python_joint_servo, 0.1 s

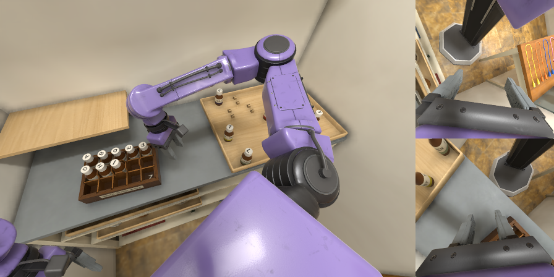R joints 109 48 70 117 -37 -109 74, 390 -175 148, -21 -11 -97, -46 89 0, 46. L joints 167 0 10 139 22 -68 66, 239 200 165, -50 0 -86, -54 77 32, 94. Torso joints 735. Base. Head -44 55. Camera 102 -50 640, 41 -40 -82, -69 -72 0
right.servo_j([1.904, 0.834, 1.213, 2.051, -0.654, -1.906, 1.284])
right.gripper.move(0.046)
left.servo_j([2.913, 0.003, 0.175, 2.424, 0.379, -1.191, 1.152])
left.gripper.move(0.094)
torso.move(0.735)
base.move(0.000, 0.000, 0.000)
head.move(-0.768, 0.963)

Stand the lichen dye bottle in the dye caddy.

right.servo_j([1.989, 1.069, 1.121, 2.204, -0.623, -1.941, 1.412])
left.servo_j([2.914, 0.002, 0.176, 2.424, 0.379, -1.191, 1.153])
